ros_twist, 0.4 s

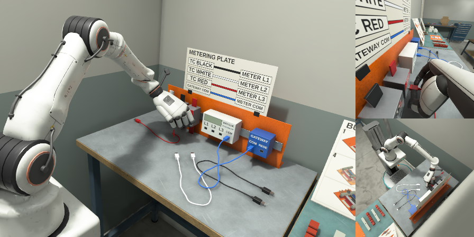R 777 79 74, 50 -5 -86, -13 -99 -1, 5, tips 24 48 154, 25 85 156, 9 62 101, -14 57 89, -31 56 81. Base. Camera -101 -543 596, 72 55 -42, 63 -77 8

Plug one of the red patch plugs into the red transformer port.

twist: {linear: {x: -0.056, y: 0.003, z: -0.006}, angular: {x: 0.03, y: 0.26, z: -0.06}}
gripper: {position: 0.006}
thumb: {thumb_x: 0.000, thumb_y: 0.000, thumb_z: 0.000}
index: {index_x: 0.000, index_y: 0.000, index_z: 0.000}
middle: {middle_x: 0.000, middle_y: 0.000, middle_z: 0.000}
ring: {ring_x: 0.001, ring_y: -0.001, ring_z: 0.002}
little: {little_x: -0.001, little_y: 0.000, little_z: 0.006}
cmd_vel: {linear: {x: 0.000, y: 0.000}, angular: {z: 0.000}}
